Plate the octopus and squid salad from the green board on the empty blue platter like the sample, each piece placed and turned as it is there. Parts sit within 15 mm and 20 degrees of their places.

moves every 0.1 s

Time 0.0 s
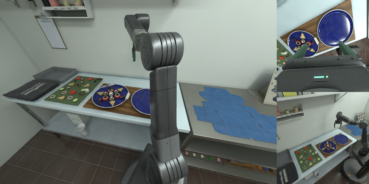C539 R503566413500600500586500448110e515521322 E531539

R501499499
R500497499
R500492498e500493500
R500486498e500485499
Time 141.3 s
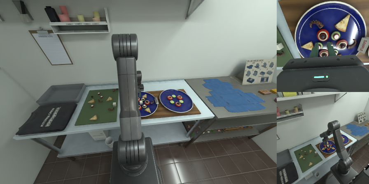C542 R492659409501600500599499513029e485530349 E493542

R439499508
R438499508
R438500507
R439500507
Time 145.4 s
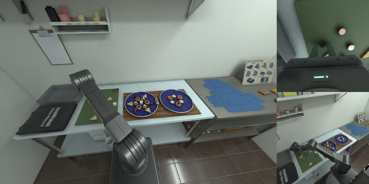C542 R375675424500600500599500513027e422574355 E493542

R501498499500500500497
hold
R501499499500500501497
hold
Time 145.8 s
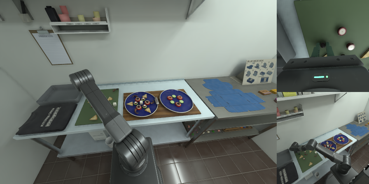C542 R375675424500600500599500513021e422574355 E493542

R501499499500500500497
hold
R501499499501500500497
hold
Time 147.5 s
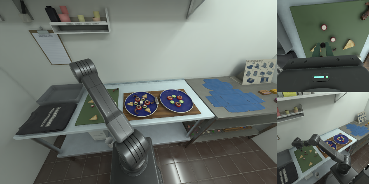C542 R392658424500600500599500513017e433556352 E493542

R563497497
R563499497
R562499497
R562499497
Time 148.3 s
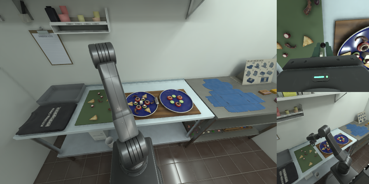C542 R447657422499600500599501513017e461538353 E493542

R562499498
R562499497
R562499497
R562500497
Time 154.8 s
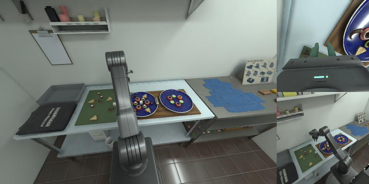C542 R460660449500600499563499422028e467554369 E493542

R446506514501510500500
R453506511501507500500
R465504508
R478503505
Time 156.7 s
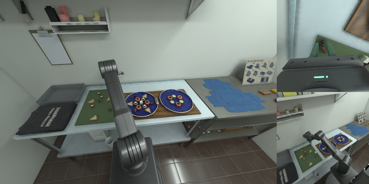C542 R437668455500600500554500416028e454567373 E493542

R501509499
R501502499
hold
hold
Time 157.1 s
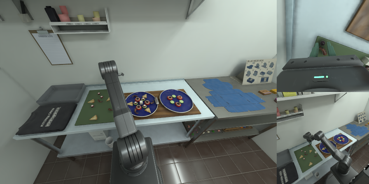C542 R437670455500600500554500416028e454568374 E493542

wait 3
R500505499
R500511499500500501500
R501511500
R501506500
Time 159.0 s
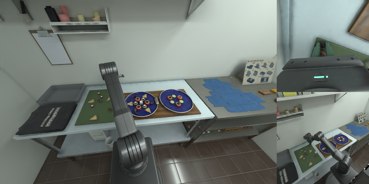C542 R437675455500600500554500416018e454571375 E493542

hold
hold
R501493499
R501486499
R503476499
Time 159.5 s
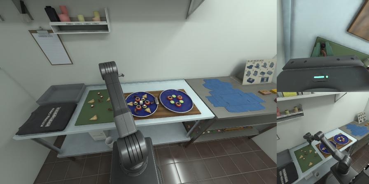C542 R437672455500600500554500416018e454570374 E493542

R507469498
R521467495
R537472492
R551483489
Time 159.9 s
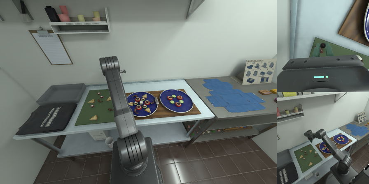C542 R446660453500600500554500416018e460559371 E493542

R557493487
R560497487
R560498487
R560499486
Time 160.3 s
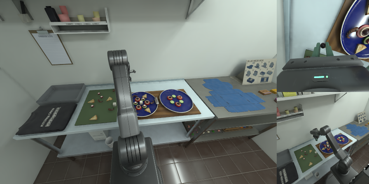C542 R472658448499600500554500416018e473551368 E493542

R559500486
R559499487
R559499487
R559499487
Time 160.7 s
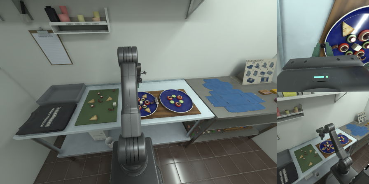C542 R498658442499600500554500416018e487546367 E493542

R559500486
R559500486
R559499487
R559499487
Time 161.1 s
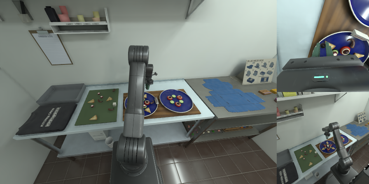C542 R525658437499600500554500416018e500545365 E493542

R559499487
R558500486
R558500486
R558499487
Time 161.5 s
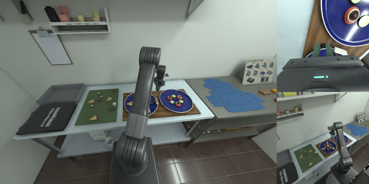C542 R551658431499600500554500416018e515547364 E493542

R558499487
R558500487
R558501486
R558501486
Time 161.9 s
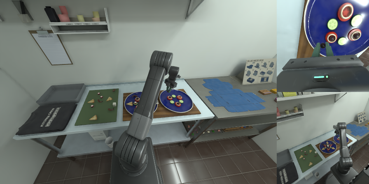C542 R577658426499600500554500416018e529552363 E493542

R556502487
R550503488
R543503490
R532502492
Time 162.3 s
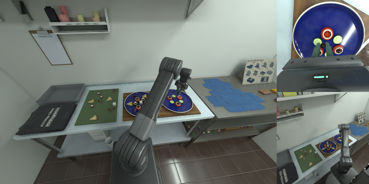C542 R600660421499600500554500416018e542560362 E493542

R521501494
R509499497
hold
R499499499
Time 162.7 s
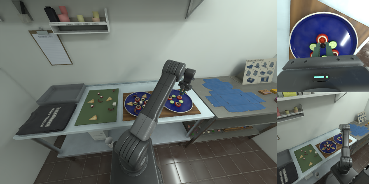C542 R606661420499600500554500416018e545563362 E493542

hold
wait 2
R498498499
R497498499
hold
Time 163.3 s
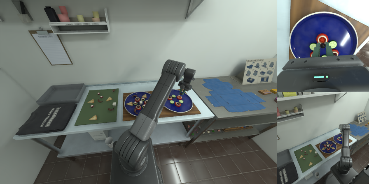C542 R605660420500600500554500416018e545562362 E493542

hold
hold
R499506499
R500512499
R500516499
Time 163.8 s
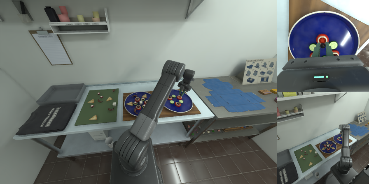C542 R605663420500600500554500416018e545564362 E493542

R499515499
R499512499
R499507499500500500507
R499502499
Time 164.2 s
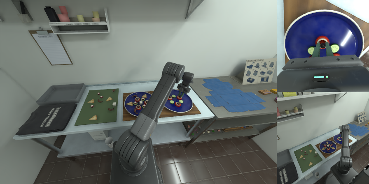C542 R605669420499600500554500416018e546567363 E493542

hold
hold
hold
hold
R499493499
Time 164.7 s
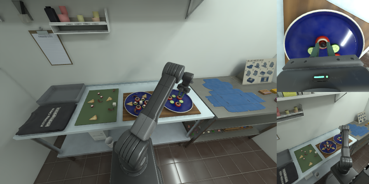C542 R605669420499600500554500416025e546567364 E493542

R497487499
R489480499
R478477499500500499511
R462482500500498499500
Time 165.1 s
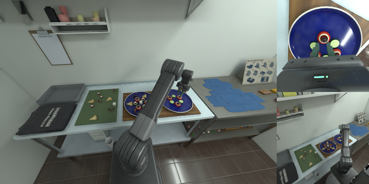C542 R601662420500600500554500416025e542560362 E493542

R447490500500496500500
R440495501500494500500
R438497500500491500500
R437499500500490500500
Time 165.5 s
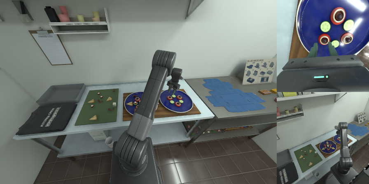C542 R576659420501600500562499421036e528548360 E493542

R437499500500489501500
R438499500500489501500
R438499500500489500500
R437499500500489500500
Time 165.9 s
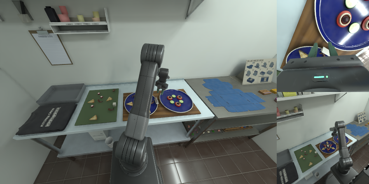C542 R548659421501600500574499433036e513541359 E493542

R437499501500489501500
R438499501500489501500
R438499500500490500500
R438499500500490500500
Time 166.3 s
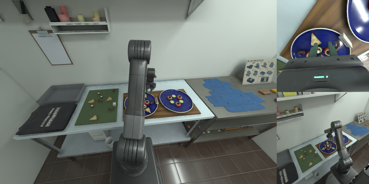C542 R521659421501600500584499446036e498537357 E493542

R438499500500489501500
R438499501500489501500
R438500500500489500500
R438500500500489500500
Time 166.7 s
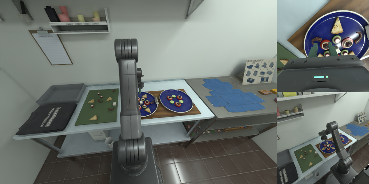C542 R493659422501600500592499461036e484536356 E493542

R438499500500489501500
R438499501500489501500
R438500501500489501500
R438500500500489501500
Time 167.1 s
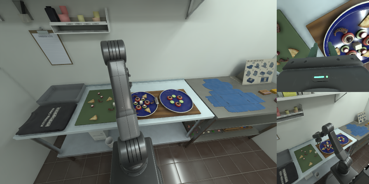C542 R465659422500600500597499477036e470537355 E493542

R439499500501490500500
R439499501501490500500
R439499501500489501500
R439499501500490501500
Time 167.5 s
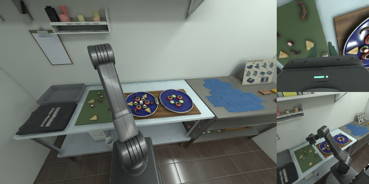C542 R438659423501600500600499494036e456541353 E493542

R439501500500491501500
R439504500500494501500
R442508500500496500500
R452517500
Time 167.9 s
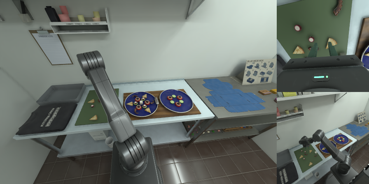C542 R410662423501600500600499504036e442550353 E493542

R464523500
R481523500
R494519500
R500510499
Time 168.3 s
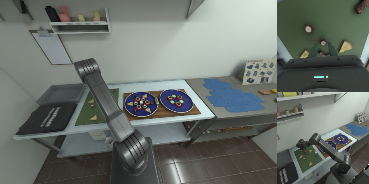C542 R400672423501600500600499504036e434559356 E493542

R501503499
hold
hold
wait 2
R502498499
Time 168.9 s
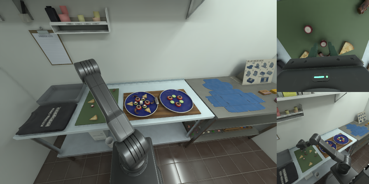C542 R400673423501600500600499504036e434559356 E493542

R503498499
R503499500
hold
R501499499
hold
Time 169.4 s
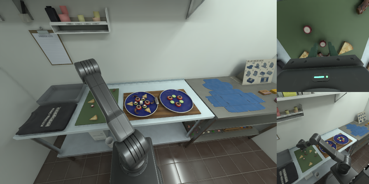C542 R401672423501600500600499504036e434559356 E493542

R501501499
R501507499
R501511499500500501500
R501509499
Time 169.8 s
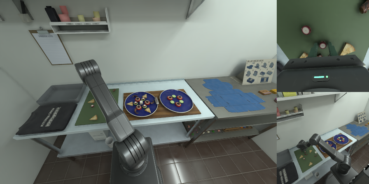C542 R401676423500600500600500504036e434561357 E493542

R501504499
hold
hold
R501499500500500500497
hold
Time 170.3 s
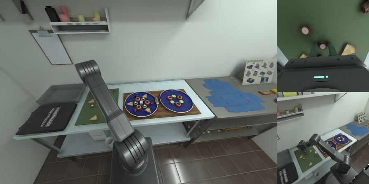C542 R401677423500600500600500504036e434561357 E493542

hold
R501499499500500500497
hold
R501499499501500500497
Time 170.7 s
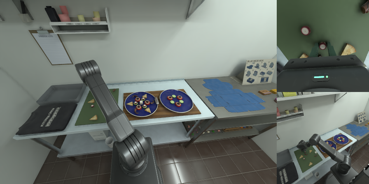C542 R401677423500600500600500504030e434562357 E493542

hold
R501499499500500500497
hold
R501499499500500500497
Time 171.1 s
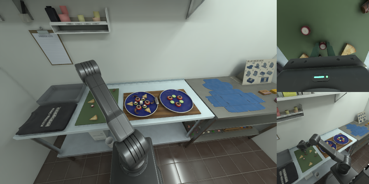C542 R401677423500600500600500504024e434561357 E493542

hold
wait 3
R501493499
R501486499
R503475499
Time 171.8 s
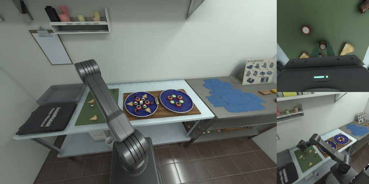C542 R401674423500600500600500504024e434560356 E493542

R508467499
R523467498
R540473496
R554483495
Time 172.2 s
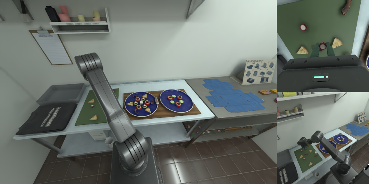C542 R411661422500600500600500504024e442549353 E493542

R560492494
R562497494
R562499494
R563500494
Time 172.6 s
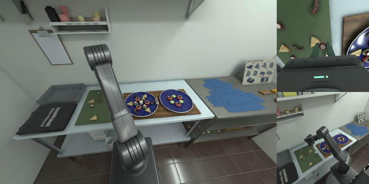C542 R437659420500600500600500504024e456540352 E493542

R563499494
R562499494
R562499494
R562499494
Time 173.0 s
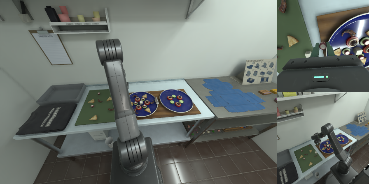C542 R465659418500600500600500504024e470535352 E493542

R562499494
R562500494
R562500493
R562499494
